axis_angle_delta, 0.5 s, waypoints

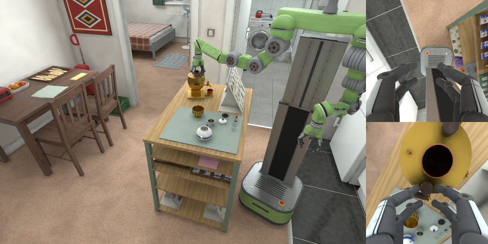R 64 -780 1081, 0 0 -100, -85 53 0, 27, tips 18 -21 147, 18 22 146, -18 17 145, -18 -17 145. L 238 133 936, 0 0 -100, 0 -100 0, 40, tips 18 28 146, 18 -28 146, -18 -28 146, -18 28 146. Base. Camera 1414 153 1794, -63 -51 -58, -62 78 -2

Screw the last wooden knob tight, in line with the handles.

right position: -0.8 0.3 0.0; rotation: 0.01 0.01 1.00 27.4; gripper: 0.8; thumb: 0.0 0.5 0.0; index: 0.0 -0.4 0.0; middle: 0.0 -0.1 0.1; ring: 0.0 0.1 0.1
left position: 0.0 0.0 0.0; gripper: 4.0; thumb: 0.0 0.0 0.0; index: 0.0 0.0 0.0; middle: 0.0 0.0 0.0; ring: 0.0 0.0 0.0
base: 0.0 0.0 0.0
